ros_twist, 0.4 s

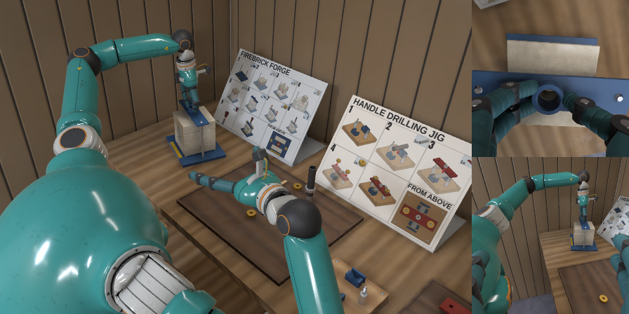R 301 -92 362, 1 99 -14, 100 -2 -1, 126, tips 0 -75 146, 12 74 147, -12 74 147. L 511 493 173, 10 0 -99, -14 -99 -2, 23, tips 0 20 144, 12 -20 146, -12 -20 146. Base. Camera -75 -728 895, 43 70 -57, 85 -53 0

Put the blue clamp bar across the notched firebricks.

right_twist: {linear: {x: 0.000, y: 0.000, z: 0.000}, angular: {x: 0.00, y: 0.00, z: 0.00}}
right_gripper: {position: 0.126}
right_thumb: {thumb_x: 0.000, thumb_y: 0.000, thumb_z: 0.000}
right_index: {index_x: 0.000, index_y: 0.000, index_z: 0.000}
right_middle: {middle_x: 0.000, middle_y: 0.000, middle_z: 0.000}
left_twist: {linear: {x: -0.001, y: 0.000, z: -0.027}, angular: {x: 0.00, y: 0.00, z: 0.00}}
left_gripper: {position: 0.008}
left_thumb: {thumb_x: 0.000, thumb_y: 0.000, thumb_z: 0.000}
left_index: {index_x: 0.000, index_y: 0.000, index_z: 0.000}
left_middle: {middle_x: 0.000, middle_y: 0.000, middle_z: 0.000}
cmd_vel: {linear: {x: 0.000, y: 0.000}, angular: {z: 0.000}}
